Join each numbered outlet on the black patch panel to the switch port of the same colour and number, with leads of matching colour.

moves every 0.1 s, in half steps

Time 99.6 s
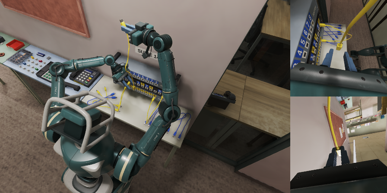C554 R478608425426512566434500425013e531664349 L483716425559573465443507418034e378682424

L530500488501498502500e526510507
L523500487e519502502
L515500490e513496498
L508500494
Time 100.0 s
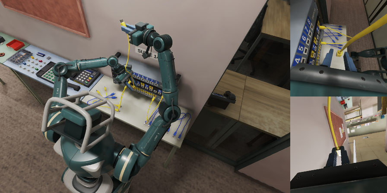C554 R478609425426512566434500425013e531664349 L488716423559573466444507418034e383683425

hold
L500500500
L498500501500500500466
hold
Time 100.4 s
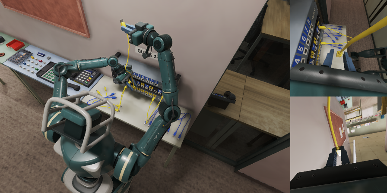C554 R478608425426512566434500425013e531664348 L488716423559573466444507418026e383682425

L500500500
hold
hold
hold
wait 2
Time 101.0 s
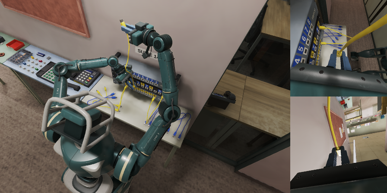C554 R478608425426512566434500425013e531664348 L488716423559573466444507418014e383682425

R508516494 L503512496505504502500
R517536489499502498500 L507524492512508503500
R533562482496506495500 L511532490521512506500
R541580475492510493500 L511534490526518507500
